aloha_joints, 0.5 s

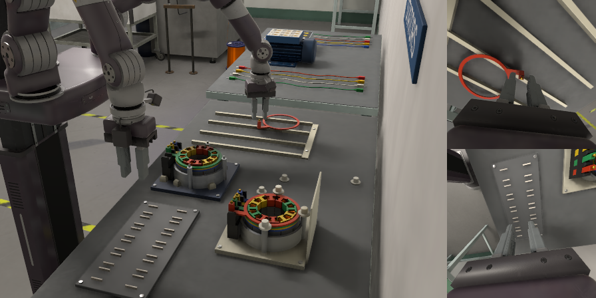R joints 25 20 25 102 0 34 65, 397 -341 189, 0 0 -100, 100 0 0, 30. L joints 19 53 24 68 1 35 95, 509 339 51, 0 -1 -100, -91 -42 0, 26. Torso joints 817. Base. Camera 836 -1114 687, -27 85 -46, 96 30 -1
[0.326, 0.928, 0.414, 1.195, 0.017, 0.606, 1.662, 0.27, 0.430, 0.341, 0.442, 1.772, 0.002, 0.586, 1.139, 0.31, 0.817, 0.000, 0.000, 0.000]

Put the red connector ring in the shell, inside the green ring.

[0.324, 0.940, 0.413, 1.186, 0.006, 0.601, 1.672, 0.27, 0.430, 0.341, 0.442, 1.772, 0.001, 0.586, 1.140, 0.31, 0.817, 0.000, 0.000, 0.000]
